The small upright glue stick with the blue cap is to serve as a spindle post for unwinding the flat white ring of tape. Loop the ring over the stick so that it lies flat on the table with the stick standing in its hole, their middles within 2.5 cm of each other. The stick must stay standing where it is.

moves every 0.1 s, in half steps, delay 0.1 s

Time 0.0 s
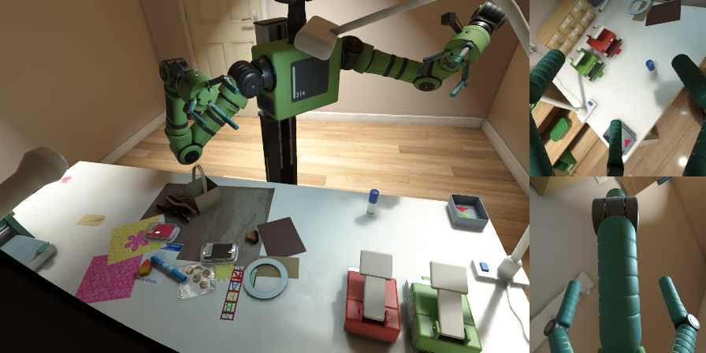C536 R472561397563527427576497565102e422613453 L604562427431546444437501578102e641587506

hold
R500496500 L500496500
R500486500e500486500 L500486500e500486500
R500470500e500470500 L500470500e500470500
R500452500e500452500 L500452500e500452500
R500438500e496438496 L500438500e500440496
R500432500e494432494 L500432500e500436496
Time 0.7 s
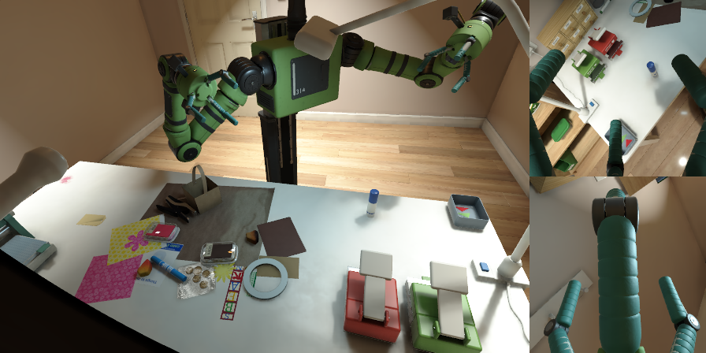C536 R472556396563527427576497565102e421606453 L604556427431546444437501578102e641581505

R500436500e496436496 L500436500e500438498
R500440500e498440498 L500440500e500442498
R500444500e500446500 L500444500e500444500
R500446500e502448500 L500446500e500446500
R500448500e502448502 L500448500e500446502
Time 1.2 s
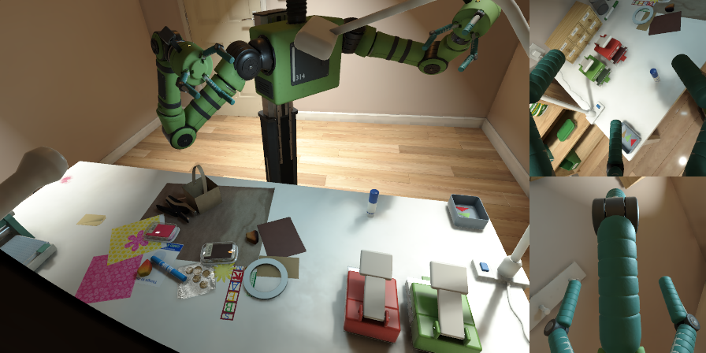C536 R472542396563527427576497565102e421593452 L604543427431546444437501578102e641568505

R500446500e500446500 L500446500e500446502
R500446500e500446500 L500446500e500446500
R500448500e500448500 L500448500e500448500
R500456500e504456506 L500456500e500454504
R500470500e508470510 L500470500e500464506
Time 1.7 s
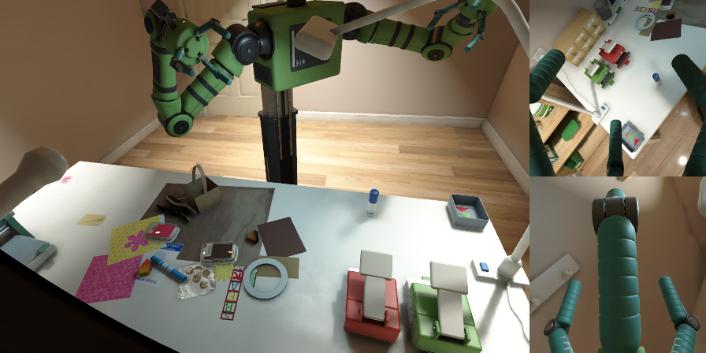C536 R472532397563527427576497565102e421584452 L604533427431546444437501578102e641559505

hold
hold
hold
hold
hold
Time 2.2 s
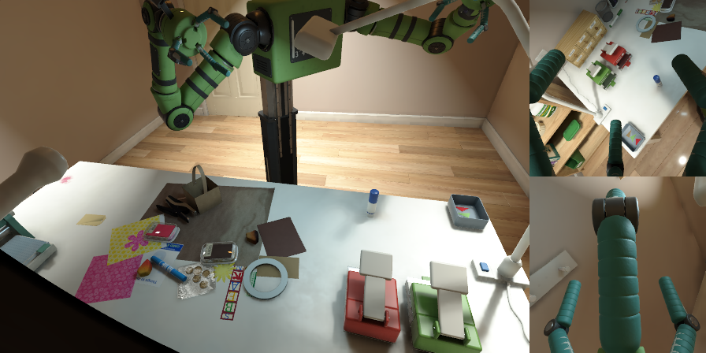C536 R472529397563527427576497565102e422580453 L604529427431546444437501578102e641555506

hold
R494524494496496508500
R487552486493494516500
R483584475489490526500
R483600469487488534493
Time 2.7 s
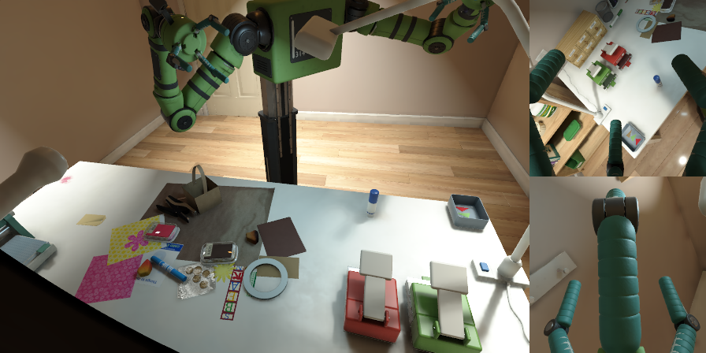C536 R471533395563528428575502567102e423583455 L604529427431546444437501578102e641555506

R489608470483484537500
R493610470483484539487
R499606472483484539500
R501604472483484541493
R503600474483484541500
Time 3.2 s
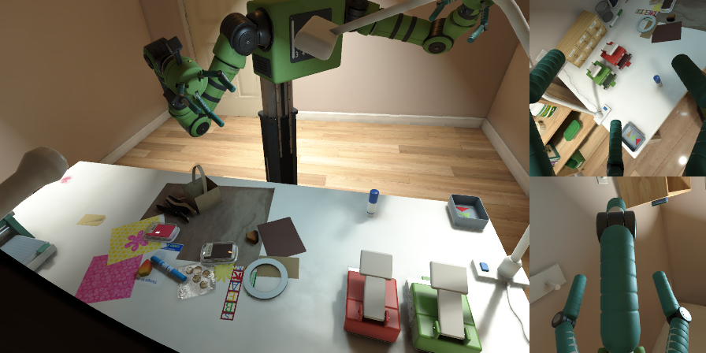C536 R469555389563536431563529572086e431593465 L604529427431546444437501578102e641555506

R505600474483484541492
R507596476483486539500
R511596476483486541493
R513594476483484541500
R515594475483484541493
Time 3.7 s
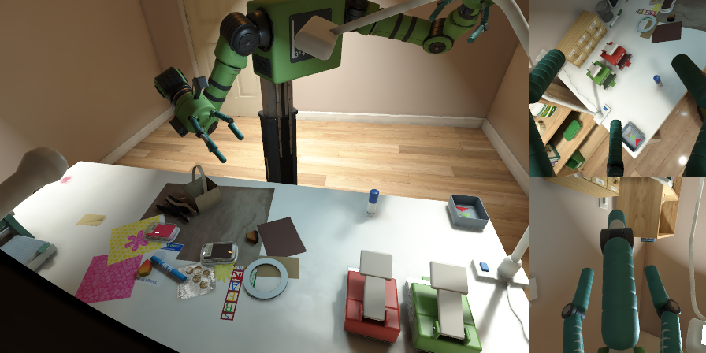C536 R470576383558546433542554573068e436597473 L604529427431546444437501578102e641555506

R515592475483484539500
R515594475483484539493
R519594475483484539500
R521594473483484539492
R525596473483484539500e522512509
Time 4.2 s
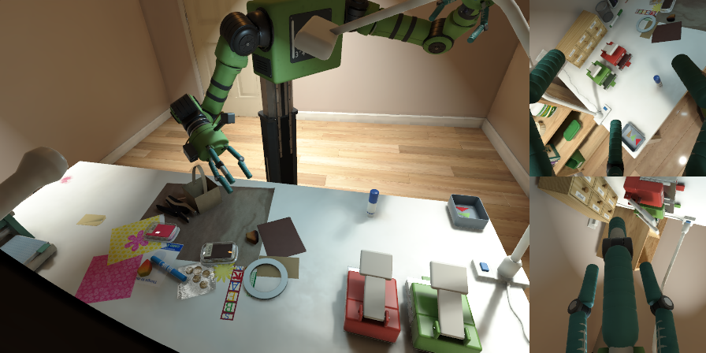C536 R474596378552553433515571568052e439599477 L604529427431546444437501578102e641555506

R527598471481484539492
R531600471481484539500
R535602469483484539493
R541604467483486539500
R547606464483486537500
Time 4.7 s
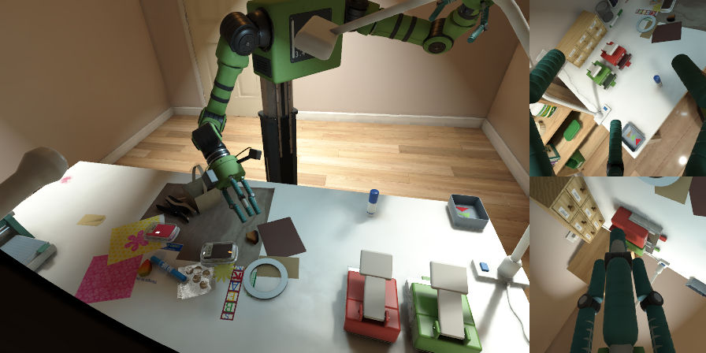C536 R481619371543558431483580557033e444602477 L604529427431546444437501578102e641555506

R553604462487490528500e549522478
R557596464e555522472
R555578468e555520472
R549558474e545516476
R533532483
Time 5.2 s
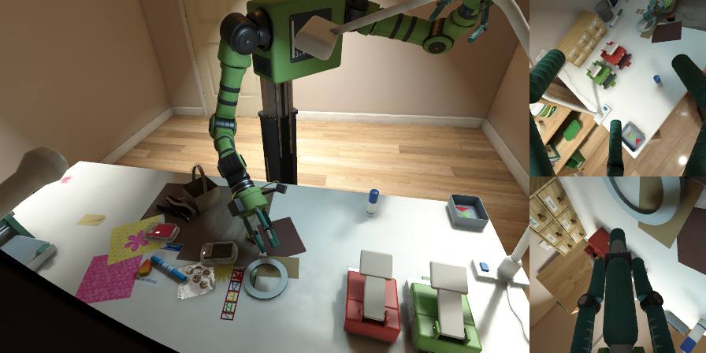C536 R491637364539559430471581552033e452605473 L604529427431546444437501578102e641555506

R516514493
hold
hold
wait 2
R502518496
R504534490
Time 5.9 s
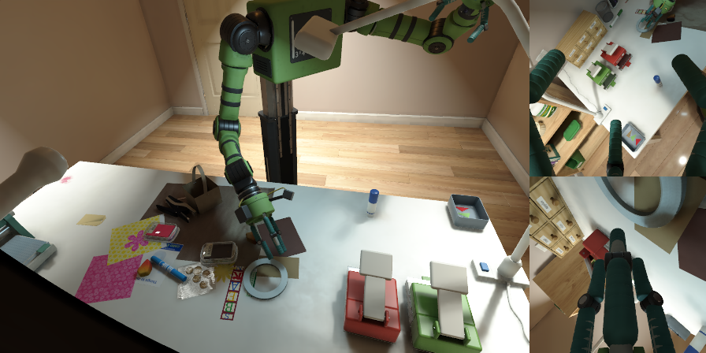C536 R494639363539559430471581552033e456606471 L604529427431546444437501578102e641555506

R506548488
R506548488
R504542494
R502532496
R500522500
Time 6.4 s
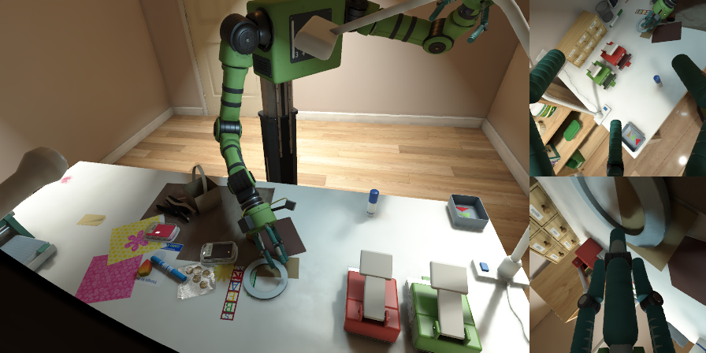C536 R495648361539559430471581552033e457606469 L604529427431546444437501578102e641555506

R500512500500500500467
R500508500
R500508500
R500504500
R500500500
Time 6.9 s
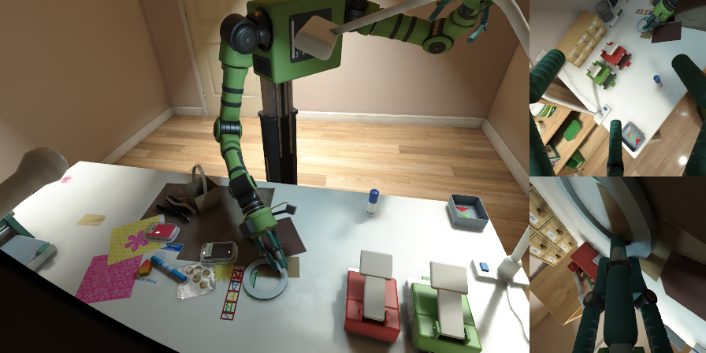C536 R495650361539559429471581552020e457606468 L604529427431546444437501578102e641555506

R500490500
R500478500
R502462502
R506448504e508502508
R514438508e514504510
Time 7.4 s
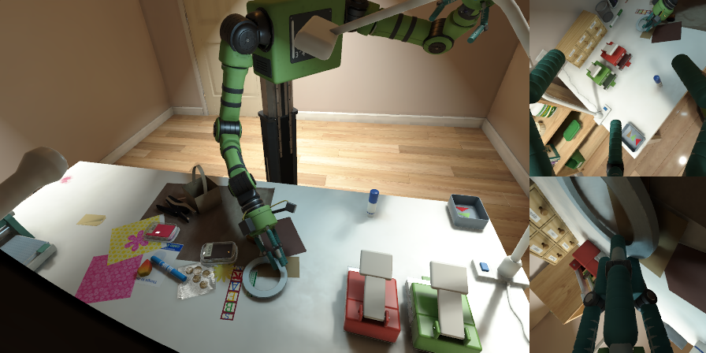C536 R495647361539559430471580552020e457606469 L604529427431546444437501578102e641555506

R522432511
R526438513
R526446513
R520466511
hold
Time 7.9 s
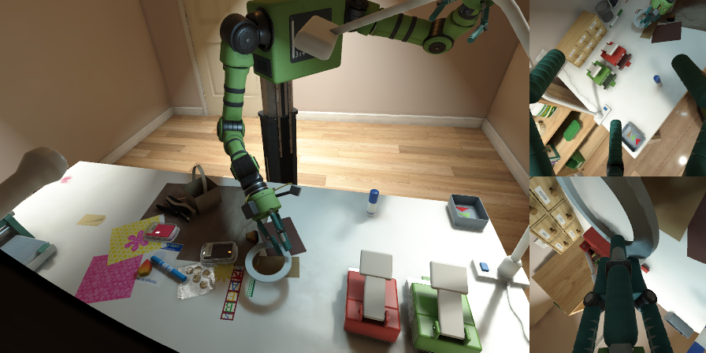C536 R499634364539559430471580552020e460607471 L604529427431546444437501578102e641555506

hold
hold
hold
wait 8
R518486513500492500500
R537470527500484500500
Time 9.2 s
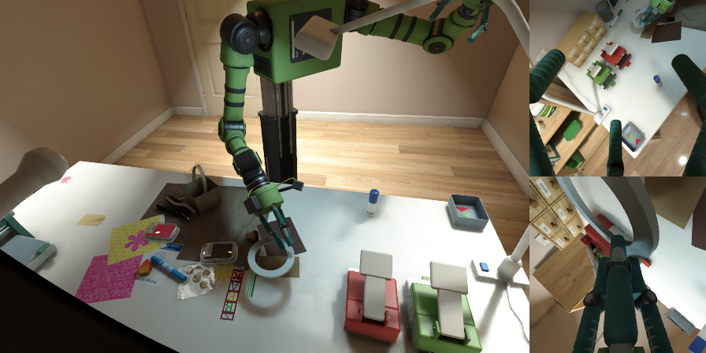C536 R500633364539559430471581552020e460607471 L604529427431546444437501578102e641555506

R564454548500474500500e492498506
R580450563500468500500e494498506
R593452573500462500500e494498504
R599460578500458500500e490498498
R601466578500454500500e490498490
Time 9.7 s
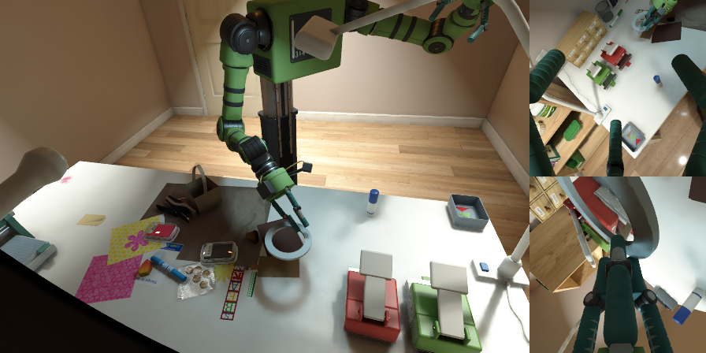C536 R513625373551559437463580546020e459607472 L604529427431546444437501578102e641555506

R601472580502454500500e495498484
R601478580500454500500e499498480
R601484582500454500500e505500478
R603488582500454500500e513500476
R603492582500454500500e521502475
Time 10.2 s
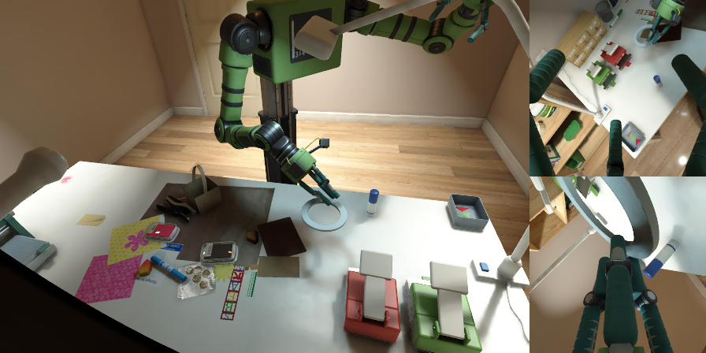C536 R536619392569560459448580530020e458607469 L604529427431546444437501578102e641555506

R603498584502454500500e527502475
R603504584500456498500e535504477
R599510582502460498500e539506481
R593514575500466500500e542506488
R578516563500476500500e540506497
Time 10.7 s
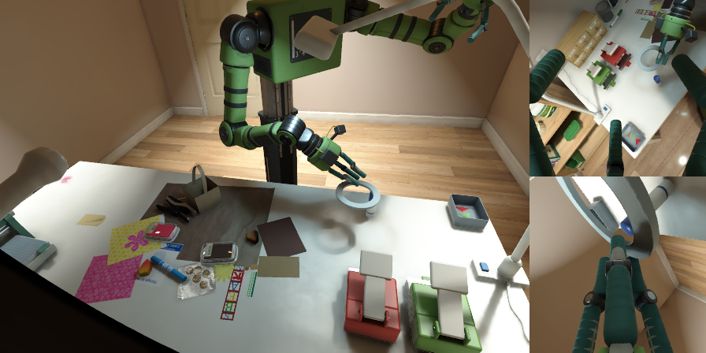C536 R555619407578560480442580515020e464608465 L604529427431546444437501578102e641555506

R560516548500486500500e534506507
R537512529
hold
R504502504
hold
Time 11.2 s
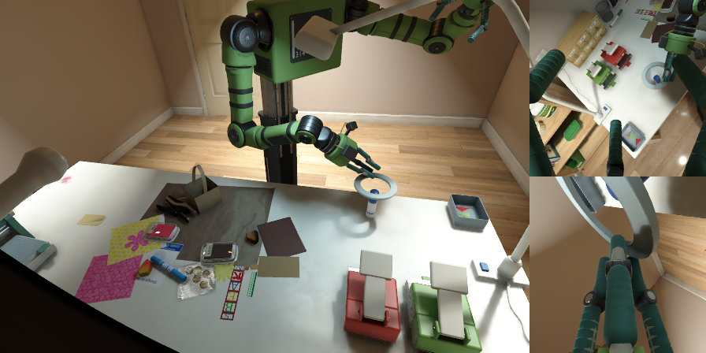C536 R567622417579560489441580508020e470609466 L604529427431546444437501578102e641555506

hold
hold
R500500500
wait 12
R500516500
R502532500
R502552502
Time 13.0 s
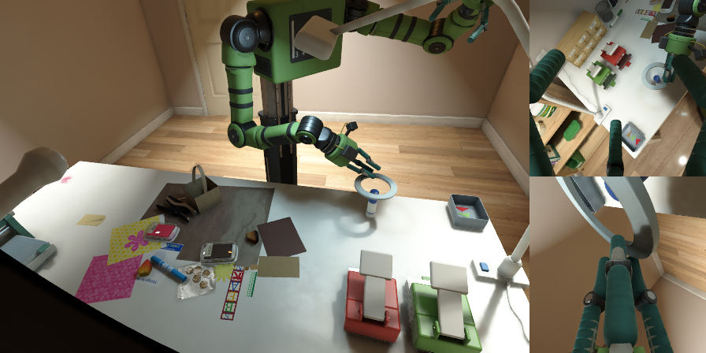C536 R567624417579560489441580509020e470609466 L604529427431546444437501578102e641555506

R500562500
R500574500e493500516
R498580498e495500516
R500580500
R498574500
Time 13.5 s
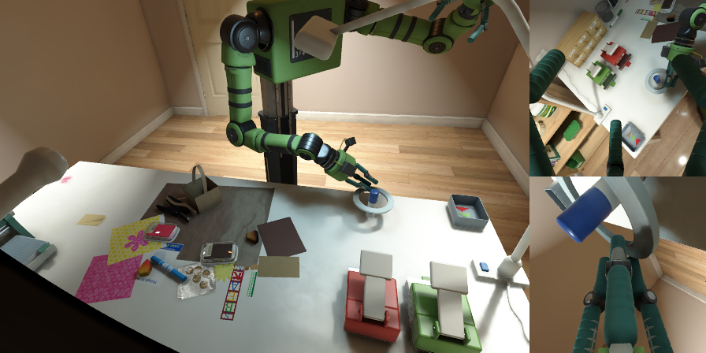C536 R567639417580560489441580509020e469609468 L604529427431546444437501578102e641555506

R500564502
R500554500498500500500
R500540500
R500528498
R500516500
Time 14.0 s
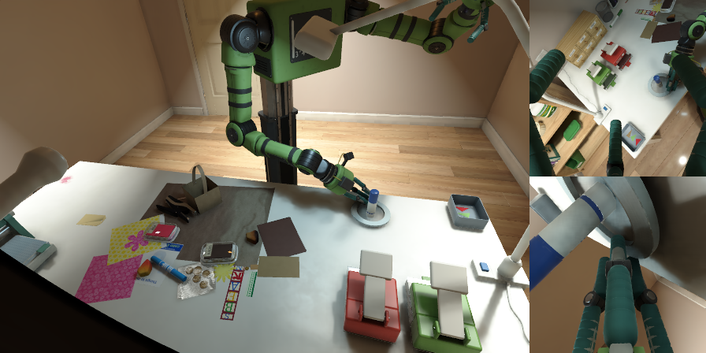C536 R567650417580559489441580508020e469609468 L604529427431546444437501578102e641555506

R500508500
hold
hold
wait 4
R500502500502500500513
hold
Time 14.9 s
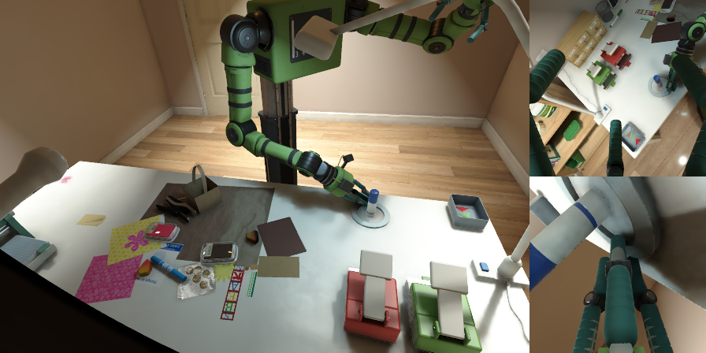C536 R567651417580559489441581507020e469609468 L604529427431546444437501578102e641555506

R500500500
hold
hold
hold
R496494502
R488480504
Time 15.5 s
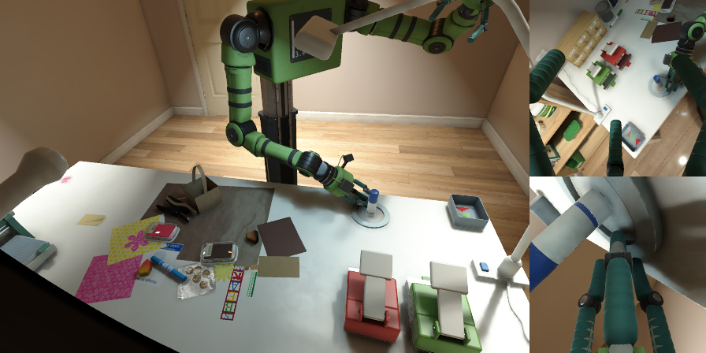C536 R567650417580559489441581508032e469609468 L604529427431546444437501578102e641555506

R476462503e480500513
R460442505
R444428506
R426420511
R414416511500500500539
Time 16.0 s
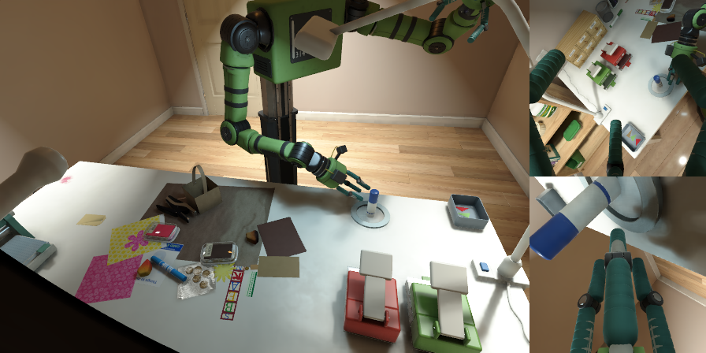C536 R560641418580559489441580508033e463608470 L604529427431546444437501578102e641555506

R407418513e415474517
R409424513500500500540e419470517
R421432513500500498540e429470515
R440448510500500498529
R464468505
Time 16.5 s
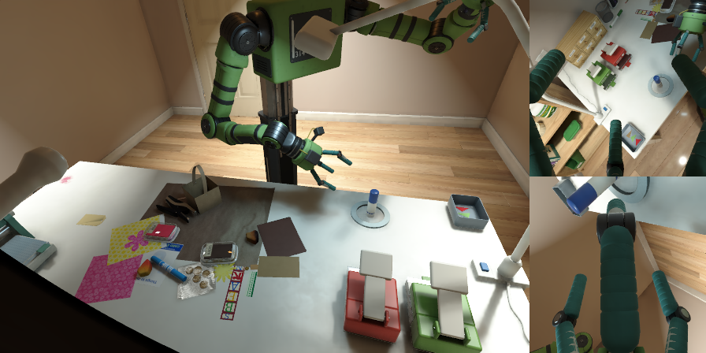C536 R541624421580559489441581508101e444602473 L604529427431546444437501578102e641555506

hold
hold
hold
hold
hold
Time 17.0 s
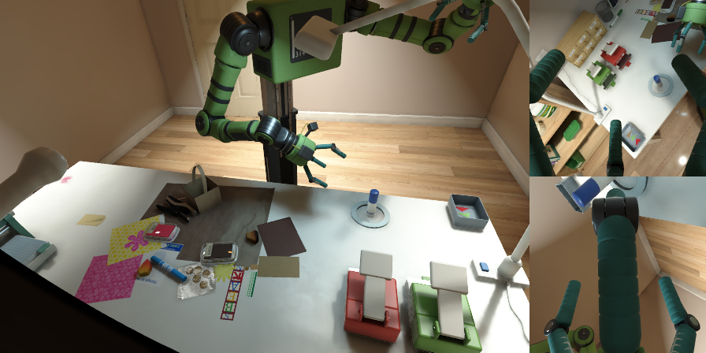C536 R539622421580559489441581508102e442601473 L604529427431546444437501578102e641555506

hold
R500500500
hold
hold
hold
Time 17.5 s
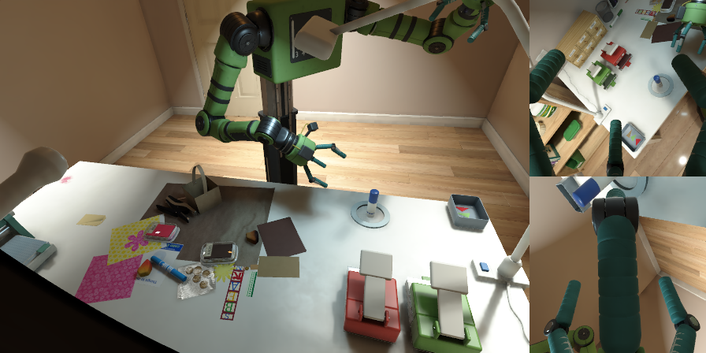C536 R539622421580559489442581508102e442601473 L604529427431546444437501578102e641555506

done
